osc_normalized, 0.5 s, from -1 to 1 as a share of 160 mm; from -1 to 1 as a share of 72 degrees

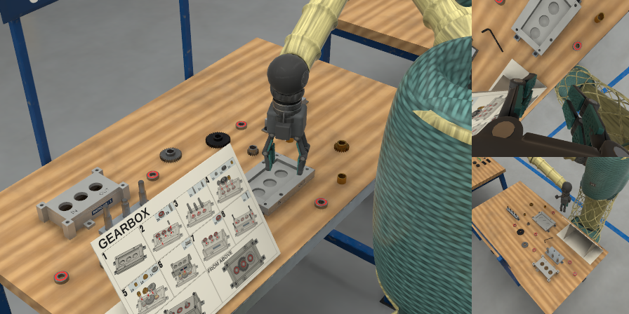R 463 -104 224, 0 1 -100, -96 -28 0, 60. Base. Camera -146 1079 1242, 43 -68 -60, -85 -52 -2

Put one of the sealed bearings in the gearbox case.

[0.013, -0.609, -0.352, 0.002, 0.001, -0.232, -0.07, 0.000, 0.000, 0.000]
